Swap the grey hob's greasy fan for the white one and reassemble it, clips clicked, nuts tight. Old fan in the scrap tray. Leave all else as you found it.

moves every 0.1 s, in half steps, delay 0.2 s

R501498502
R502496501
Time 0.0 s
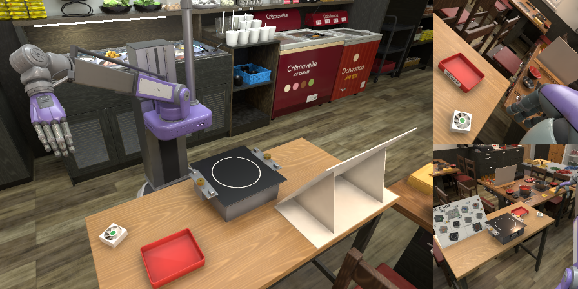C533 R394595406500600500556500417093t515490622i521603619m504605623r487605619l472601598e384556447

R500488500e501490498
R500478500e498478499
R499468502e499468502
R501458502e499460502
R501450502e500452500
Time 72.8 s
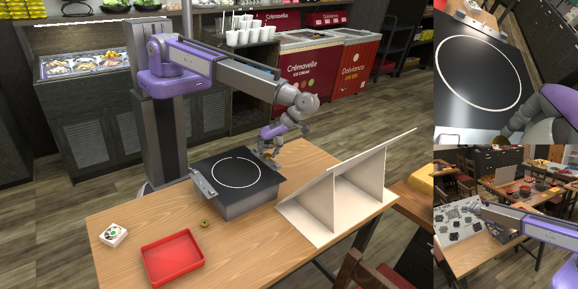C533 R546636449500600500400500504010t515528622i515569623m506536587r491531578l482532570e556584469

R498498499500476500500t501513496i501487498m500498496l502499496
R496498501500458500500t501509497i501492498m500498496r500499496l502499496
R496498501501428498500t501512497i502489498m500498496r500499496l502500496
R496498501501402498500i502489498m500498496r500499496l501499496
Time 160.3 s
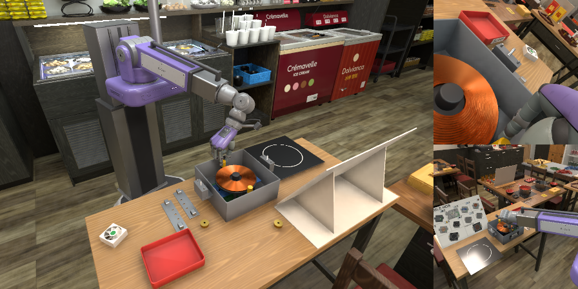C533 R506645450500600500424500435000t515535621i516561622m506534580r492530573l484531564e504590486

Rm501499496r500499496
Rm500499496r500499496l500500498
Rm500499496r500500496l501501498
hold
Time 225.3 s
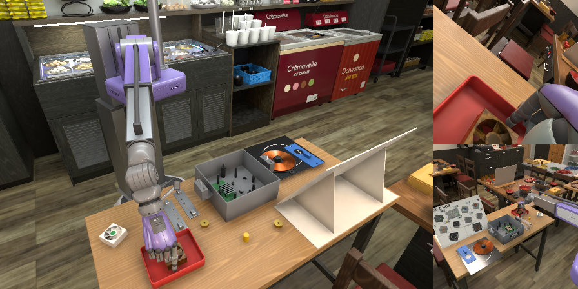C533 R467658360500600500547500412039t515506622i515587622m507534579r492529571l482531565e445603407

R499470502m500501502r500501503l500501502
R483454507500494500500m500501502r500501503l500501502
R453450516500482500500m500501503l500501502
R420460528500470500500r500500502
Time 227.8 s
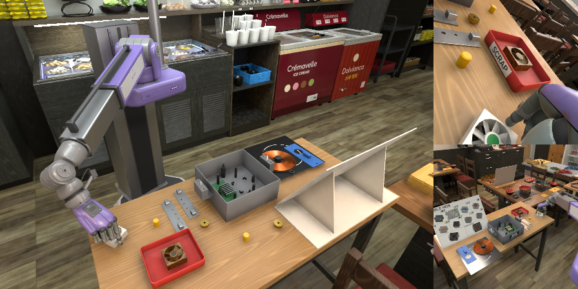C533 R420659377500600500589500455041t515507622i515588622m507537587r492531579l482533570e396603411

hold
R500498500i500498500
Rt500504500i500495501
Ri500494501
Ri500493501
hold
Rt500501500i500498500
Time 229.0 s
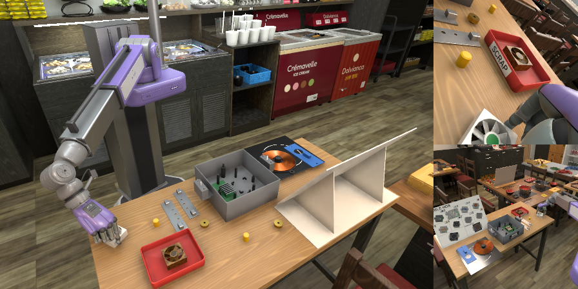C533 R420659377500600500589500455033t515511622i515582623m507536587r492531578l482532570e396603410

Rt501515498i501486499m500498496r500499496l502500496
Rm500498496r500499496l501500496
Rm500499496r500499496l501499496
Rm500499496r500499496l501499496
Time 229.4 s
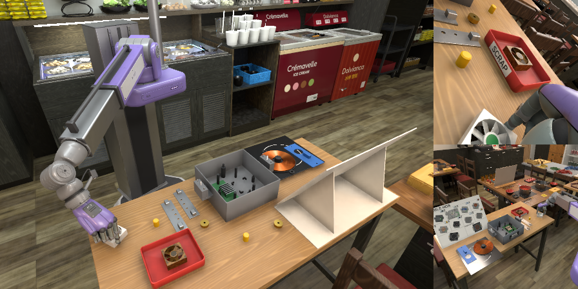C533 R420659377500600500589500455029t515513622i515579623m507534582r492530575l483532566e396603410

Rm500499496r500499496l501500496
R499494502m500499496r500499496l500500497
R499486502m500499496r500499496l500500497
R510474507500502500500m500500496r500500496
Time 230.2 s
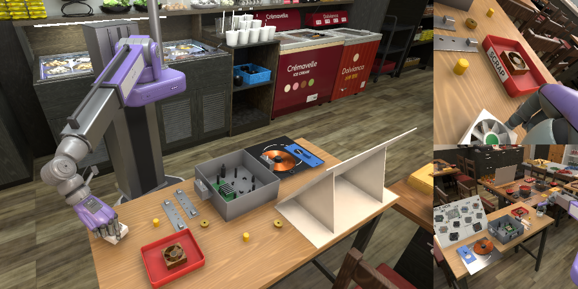C533 R422655378500600500588500453027t515513622i515579623m507532572r492528566l483531557e398600412

R597442557500516500500
R595442556500514500500
R595442556501514498500
R596442554501514498500
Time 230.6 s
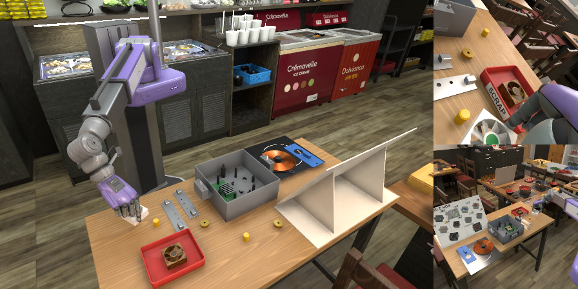C533 R440643388500600500583500445028t515513622i515579623m507533570r492528565l483531556e417587427

R596444554500516500500
R598446555500516500500
R597450557500516500500
R600458559499516497500
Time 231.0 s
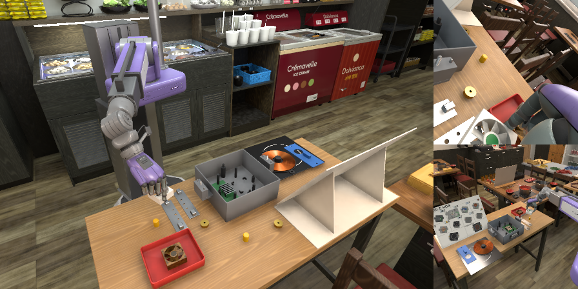C533 R459632399499600500577501436028t515513622i515579623m507533570r492528565l483531556e433578440

R604472561499516497500
R605484562501516498500
R607494563500516500500
R605502562500516500500
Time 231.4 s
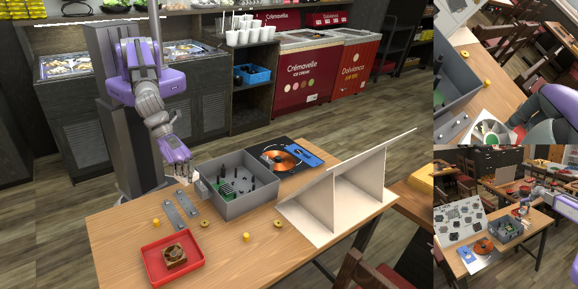C533 R476625409500600500571500429028t515513622i515579623m507533570r492528565l483531556e446574449

R605508562501516498500
R605514562501518498500
R605516562499518497500
R598530558498516499500
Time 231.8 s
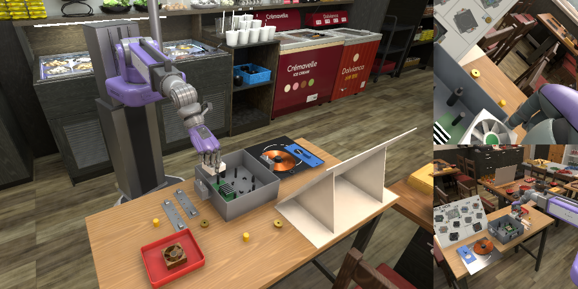C533 R500626422500600500561501421028t515513622i515579623m507533570r492528565l483531556e469575464

R588552552500514500500
R564578538501510498500
R535598520
R511600508
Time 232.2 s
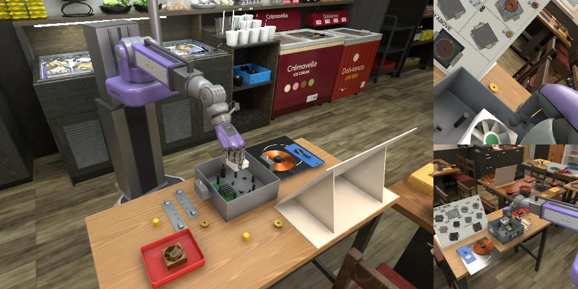C533 R516632431499600500553500415028t515513622i515579623m507533570r492528565l483531556e482579472

R499584502
R497554501500500500500
R496526500
hold
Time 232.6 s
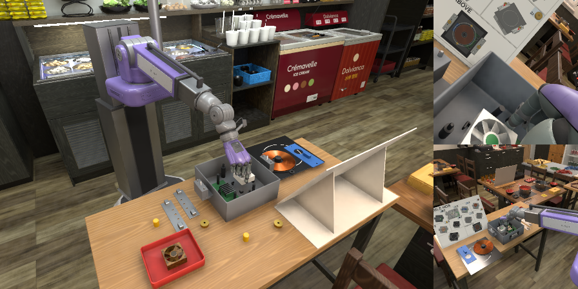C533 R521650434500600500551500414028t515513622i515579623m507533570r492528565l483531556e487594474

R497498501
hold
hold
R499502497504500497500
R497506496506500497500
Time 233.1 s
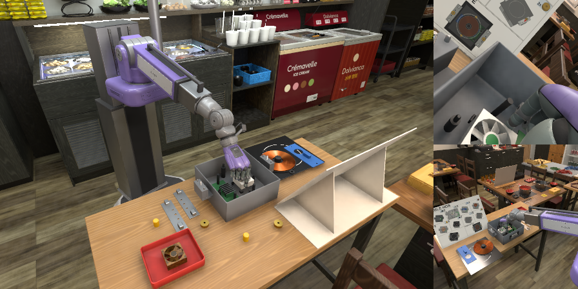C533 R521654434500600500551500414028t515513622i515579623m507533570r492528565l483531556e487597474

R497510496
R496510498503500499500
R498510499
R497508501
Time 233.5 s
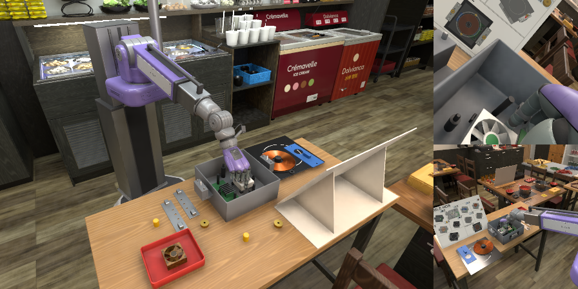C533 R521655434501600503551502414028t515513622i515579623m507533570r492528565l483531556e486598472

R499508502
R499508502
R500506500
hold
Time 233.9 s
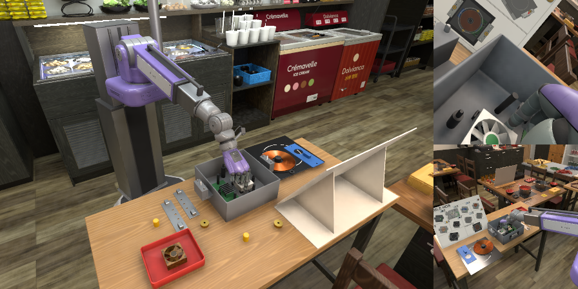C533 R521657434501600503551502414028t515513622i515579623m507533570r492528565l483531556e486600472

hold
R498498499
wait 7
Rt500511499i501491500
Rt500503500i500497500r500500499
Rt500499500i500501500r500500499l500500499
Rr499500500l500500499
Rt500499500r499500500l500500501
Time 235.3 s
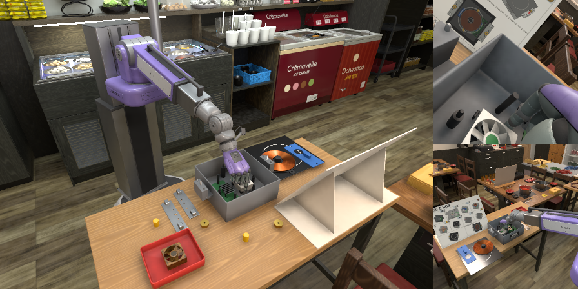C533 R521657434501600503551502414030t515512622i515580623m507533570r492528565l483531556e486600472

Ri500501500r501500500l500500501
Rt500497500i500503500r501500500
Rt500495499i500506499m500501506r500500503l500500505
Rm500502509r499501506
Rt500499500m500502509l500501509
R497494501i500502500m499502508r499503506l500500505
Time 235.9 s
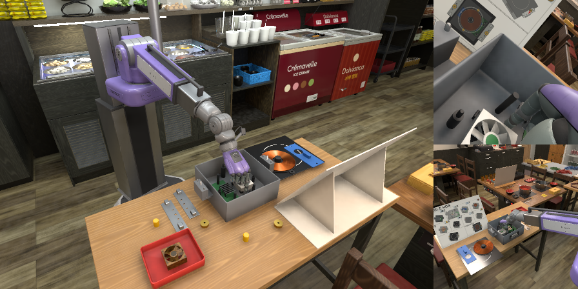C533 R521657434501600503551502414037t515507622i515585623m507533573r492528567l483531559e486600472

R497480501m499502507r500502506l500500506
R497458501m500501506r500502504l500500505
R500426500m500501504r500501503
R504404505
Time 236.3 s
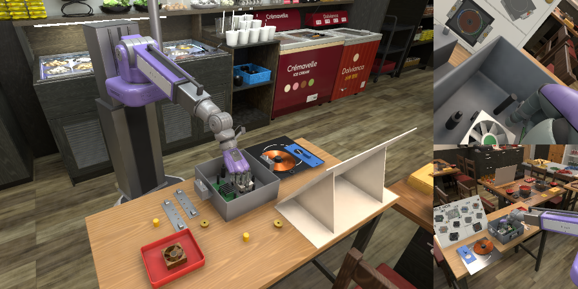C533 R521655434501600503551502414040t515507622i515588622m506536584r492531575l483531566e486599472

R522398514r500500501l500501502
R544408528
R570432543
R586458556l500501501
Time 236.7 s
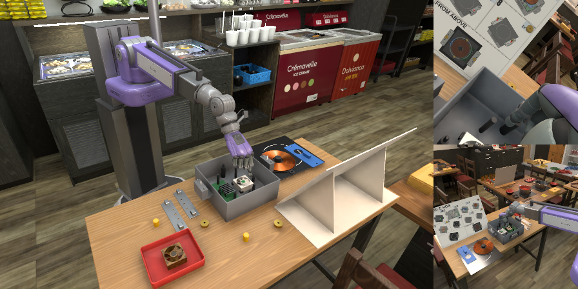C533 R524638435501600503551502414040t515507622i515588622m506536586r492531578l482531569e487586473

R597476561l500501501
R598488562498498499500
R598502562
R597514561
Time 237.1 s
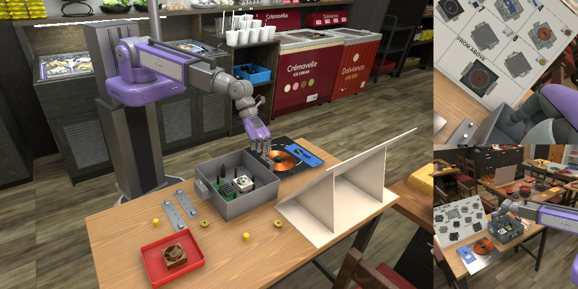C533 R541630446501600503551502414040t515507622i515588622m506536586r492531578l482532570e501578481

R597524561500500500500
R593528560
R591532559497500501500
R593532560
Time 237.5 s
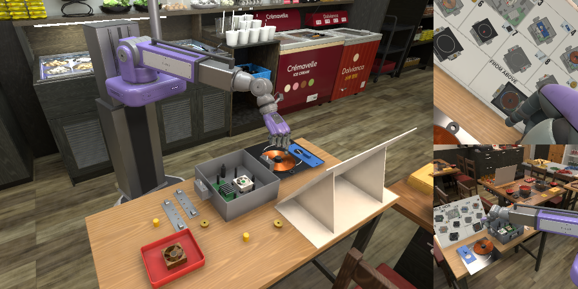C533 R560633458500600502552501414040t515507622i515588622m506536586r492531578l482532570e518580490

R595532561
R595532561
R591534559500498500500
R588534557
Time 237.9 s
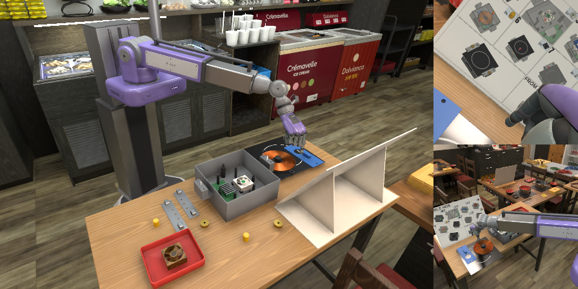C533 R581641471500600501551501414040t515507622i515588622m506536586r492531578l482532570e540587502

R570534543
R548530529499500497500
R523520516
hold
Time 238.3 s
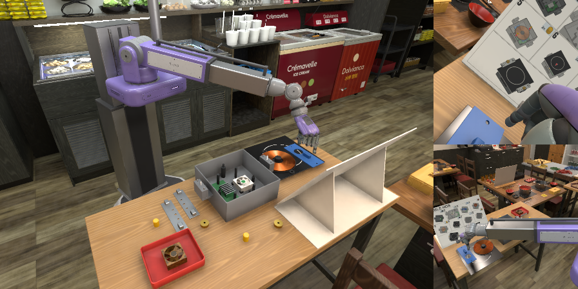C533 R595648480499600500552500415040t515507622i515588622m506536586r492531578l482532570e554593509

hold
hold
hold
hold
hold
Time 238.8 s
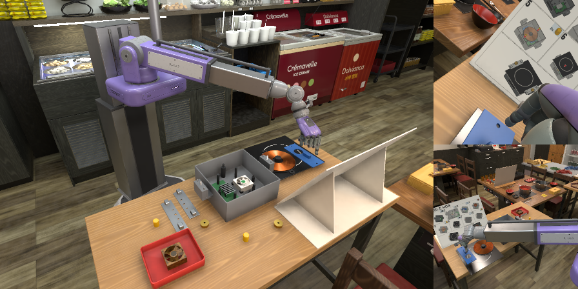C533 R596649481500600500552500415040t515507622i515588622m506536586r492531578l482532570e555594510

R496496498
hold
R496496498
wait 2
R498516499t500501500i500498500
R498532499t500504500i500495501
R498540499t500508500
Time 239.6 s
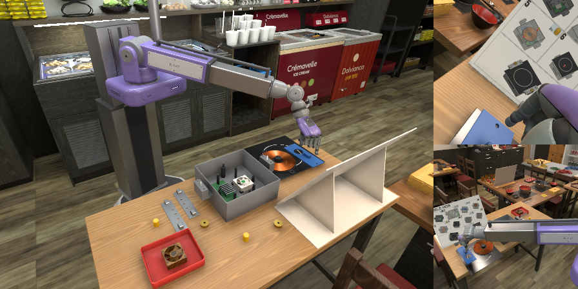C533 R596649480500600500552500415040t515507622i515588622m506536586r492531578l482532570e554594509

R497532501t500509499i500494500
R497520501t500498500i500497500
Rt500501500i500492500m500499498r500499497l501500499
Rt500496500i500499500m500500501r499500500l500500501
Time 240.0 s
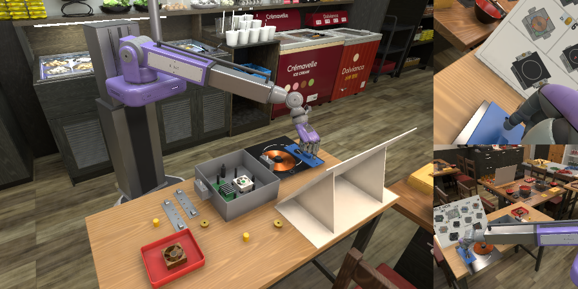C533 R596656480500600500552500415029t515515622i515581623m506536586r492531578l482532570e555600509

Rt500502500i500499500m500500501
Rt500504500r500500501
Rt500504500i499496500
Rt500504500i499495500
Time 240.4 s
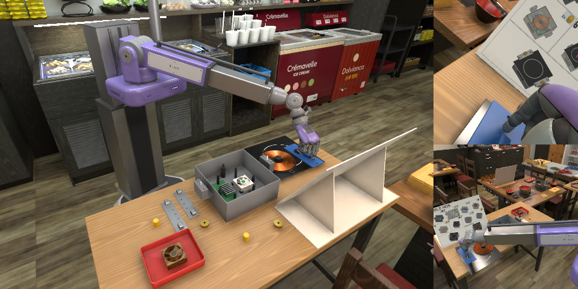C533 R596657480500600500552500415029t515513622i515578623m506536587r491531578l482532570e555601509

Rt500503500i500495500r500500499
Ri500494500
Rt500502500i500493500
Rt500503500i500493500
